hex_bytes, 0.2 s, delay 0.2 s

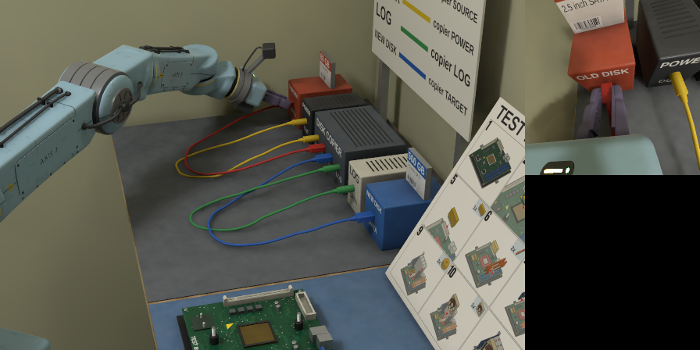R 31 673 1548, 85 47 24, 28 -1 -96, 15. Camera 723, -1 47 88, 100 1 0

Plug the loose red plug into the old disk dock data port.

80080280180080080096E
